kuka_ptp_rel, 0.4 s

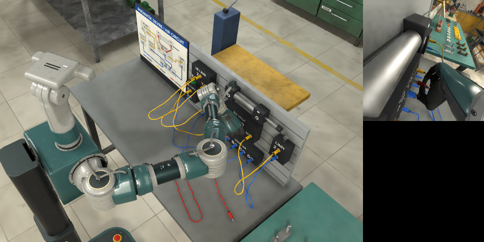R joints 91 22 -96 76 58 -102 152, 672 -122 199, 37 6 -93, -3 -100 -8, 0, tips 20 35 106, 19 56 108, 7 45 62, -10 43 55, -22 42 51. Torso joints 690. Base. Camera -71 -716 1277, 41 53 -74, 79 -61 0

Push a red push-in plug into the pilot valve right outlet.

PTP_REL {A1 0.03, A2 -0.46, A3 0.09, A4 -1.32, A5 -0.12, A6 0.38, A7 -0.81}
GRIP(0.0)
